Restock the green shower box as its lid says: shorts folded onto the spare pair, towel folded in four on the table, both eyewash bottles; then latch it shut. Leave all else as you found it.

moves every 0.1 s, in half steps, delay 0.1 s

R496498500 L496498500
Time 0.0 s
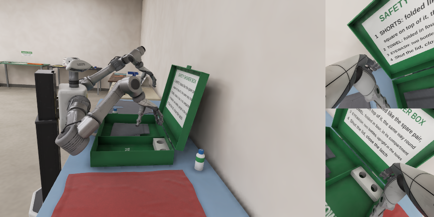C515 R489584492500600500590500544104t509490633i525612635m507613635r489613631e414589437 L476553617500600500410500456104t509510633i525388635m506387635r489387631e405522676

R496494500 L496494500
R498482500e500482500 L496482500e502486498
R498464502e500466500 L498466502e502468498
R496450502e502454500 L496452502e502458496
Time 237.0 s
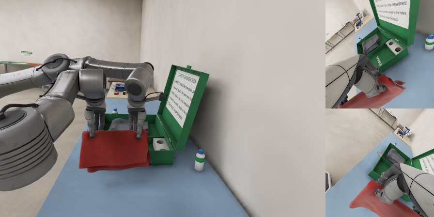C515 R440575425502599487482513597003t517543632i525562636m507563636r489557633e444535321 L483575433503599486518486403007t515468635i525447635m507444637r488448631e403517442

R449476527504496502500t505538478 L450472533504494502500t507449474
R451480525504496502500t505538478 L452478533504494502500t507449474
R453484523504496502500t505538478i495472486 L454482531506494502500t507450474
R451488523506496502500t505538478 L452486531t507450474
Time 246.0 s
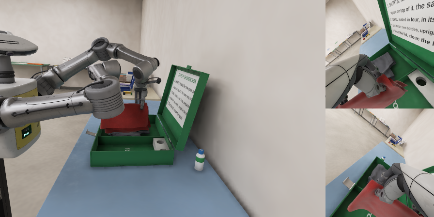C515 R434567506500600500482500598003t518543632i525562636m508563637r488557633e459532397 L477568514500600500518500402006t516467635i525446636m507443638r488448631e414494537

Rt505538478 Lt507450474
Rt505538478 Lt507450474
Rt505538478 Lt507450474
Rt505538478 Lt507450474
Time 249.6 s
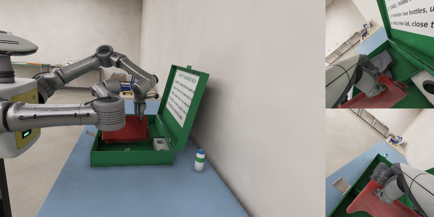C515 R433589518499600503482497598003t518543632i525562636m508563637r488557633e460547407 L476590526499600503518503402006t516467635i525446636m507443638r488448631e417504544

R498528496t505538478 L500524494506500500500t507450474
R499528488506500502500t505538478 L501524488506500502500t507450475
R499526480508500502500t505538478 L503524482506500502500t507450475e524516469
R500524474t505538478m498482491 L505522476508500500500t507451475
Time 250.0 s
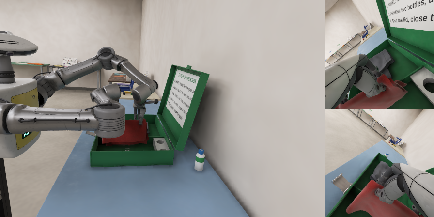C515 R433595518499600506482494598003t518544632i525562636m508564637r488557632e460553405 L476596525498600506518506402006t516467635i526446636m507443638r488448631e420507542

R500524470506500502500t505538478 L504520468508500500500t507451475
R502524468508500502500t505538478e503526454 L504520466506500500500t507451475
R502526466506500502500t505538478e501530456 L506522466506500500500t507451475i491528485
R504526464506500500500t505538478e499532456 L506524466506500502500t507451475
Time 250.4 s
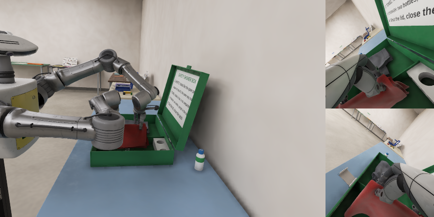C515 R434601512498599511482489598003t518544632i525562636m507564637r488557632e461559397 L476601520498599511518511402006t516466635i526445636m507443638r488448632e425510535

R502528464t505538478 L506526466t507451475
R502528466t505538478 L506526466t507451474
R502530466t505538478 L504526464502500498500t507451474
R502530464t505538478 L506528464t507451474
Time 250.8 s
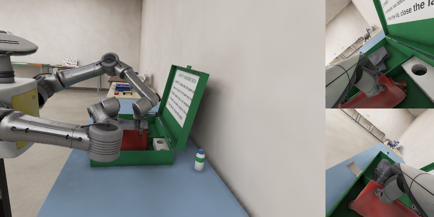C515 R435606505498599514482486597003t518544632i525562636m507564637r488557632e461564388 L478607513497599513517514402006t516466635i526446636m507443638r488448632e429515528

R504530462t505538478 L506528462t507451474
R504532462t505538478 L506528462t507451474
R502530464t505538478 L506526466t507451474
R502528468t505538478 L504526468t507451474
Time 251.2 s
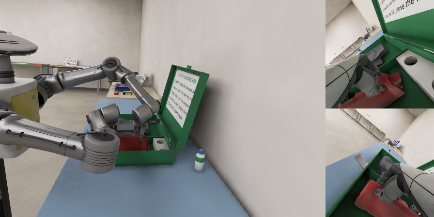C515 R436613497498599514482486597003t518544632i525562636m507564637r488557632e460569380 L479613505497599514518514403006t516466635i526446636m507443638r488448632e433520522

R502526470t505538478 L504524472498500500500t507451474
R500524472496500500500t505538478 L504522474t507451474
R501522476t505538478 L503520476496500498500t507451474
R501522476496500500500t505538478 L503518478t507451474
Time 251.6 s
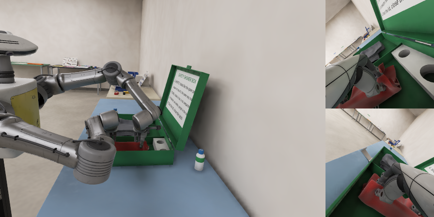C515 R438618491498599513482487597003t518544632i525562636m507564637r488557632e458571373 L480619499497599513518513402006t516466635i526446636m507443638r488448632e436525517

R499522476496500500500t505538478 L503516478496500498500t507451474
R501520478496502500500t505538478 L503516478496500498500t507451474
R501518480496502498500t505538478 L503516480496500498500t507450474
R499518480496500498500t505538478 L503516482496500498500t507450474
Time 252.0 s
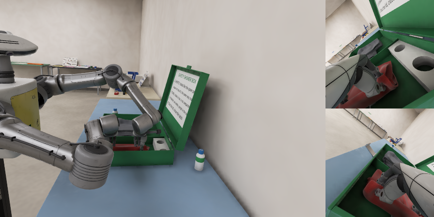C515 R438623486498599510482489598003t518544632i525562636m507564637r488557632e457573369 L481623494498599510518510402006t516467635i526446636m507443638r488448632e437529514

R499518482496500500500t505538478 L503514484496500498500t507450474
R499516484496500500500t505538478 L501512486t507450474
R497510490t505538478 L499508490498500498500t507450474
Rt505538478 Lt507450474
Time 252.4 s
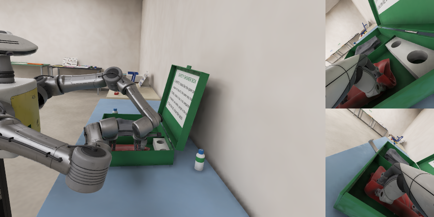C515 R439626482499600508482492598003t518543632i525562636m507564637r488557632e457573367 L482626490498600508518508402006t516467635i526446636m507443638r488448632e438532512

Rt505538478 L500500500t507450474
Rt505538478 L500500500t507450474
Rt505538479i495471486 Lt507451474i491527485
Rt504531485i496476490m499485493r500498499 Lt506458482i493521490m499515491r501503498
Rt501513496i498489496m499492496r500502499 Lt503473493i497509496m499508495r500499499
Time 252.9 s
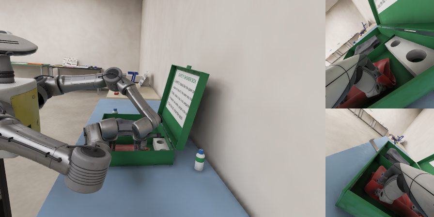C515 R439626481499600507482493598003t518543632i525562636m507564637r488557632e456573367 L482627489499600507518507402006t516467635i526446636m507443638r488448632e438532512

R498502500498500500500t499497501i500499499m499499498r500506499 Lt501490499i499493501m499498497r500492500
Rt499497502i501499499m500498499r500504499 Lt502488499i498498499m498501497r500496500
Rt499494501i500502498m500501498r500507499 L498500502498500500500t502491498i498497498m498501496r500494499
Rt500497501i500500499m500499499r500503500 L498498502t502489498i498501497m498504496r500497500
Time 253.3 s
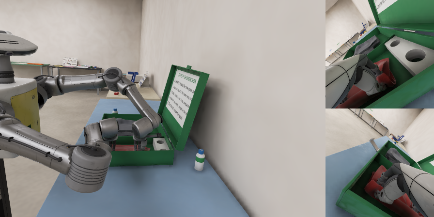C515 R439627481499600507482493598010t516538635i525564636m507564636r488562631e457573367 L482627489499600507518507402012t516465636i526438637m508437638r488442631e438532512

R496500500t499495500i500503499m500503499r500505500 Lt502492497i499499497m498501496r500493500
R496498500t500498500i500501500m500502499r500501500 Lt502491498i499501498m499503497
Rt499495499i500505499m500506499r500504500 L498498502t501495497i499498498m500500497r501492500
R498498502498500498500t500498499i500502500m500503500r500501500 Lr501494500
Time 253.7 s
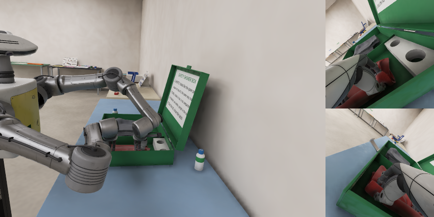C515 R439627481499600507482493598017t516533635i525566635m506566635r488567631e457573367 L482627489499600506518506402012t516463635i524435635m505435635r488435631e438532512

R498496502t500497499i500504500m500505500r500504500 L496496502t500500497i500496499m500497498r501492500
Rt500499500i500503501m500503501r500503500 Lm500498499r500498500
R498496500t499496500i500506501m500505501r500507500 L498496500498500500500t499504498i500494500m501494499r499498500
R498496500t500498501i500503501m500502501r500503500 L498494500t499506499i500494501m501494500r499499500
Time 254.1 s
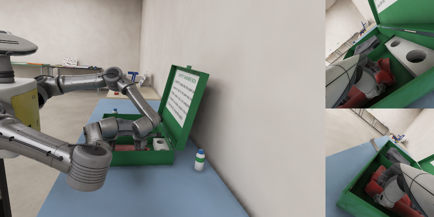C515 R439626481499600506482494598025t515530634i525570635m506571635r488571631e457572367 L482626489499600506518506402018t516465633i524430633m506431633r489428631e438532512

R498492500t499496500i500505500m500505500r500505500 L498490500t498510500i500491501m501491500r500495500
R498486500t500499500i500501500m500501500r501500500 L498484500t498510501i501495502m500494502r500495500
R498476498t500497500i500504500m500504500r500504500 L498476500t499508502i501496501m500495502r500494500
R498468498t500499500i500501500m500501500r500501500 L498470498i501498501m500497502r500495500
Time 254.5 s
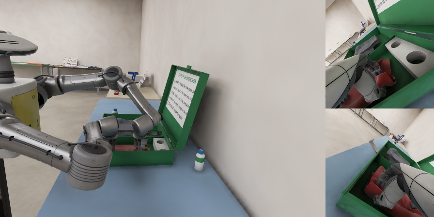C515 R439624481499600506482494598032t515526634i525575636m506575635r489575631e457571367 L482624489499600505518505402038t514476633i525422635m507422634r489423631e437531513

R498464500t499496500i500504500m500504500r500504500 L498464498t499503501i500497500m500497501r500496500
R498464500t500499500i500500499m500501500r501500500 L498462500t500501500i500499500m500499500
R498462500498504500500t499497500i500503500m500503500r500503500 L498462500500502500500t500503500i500497500m500497500r500497500
R498460500498506500500t500499500i500501500m500501500r500501500 L498460500500506500500t500501500i500499500m500499500r500499500
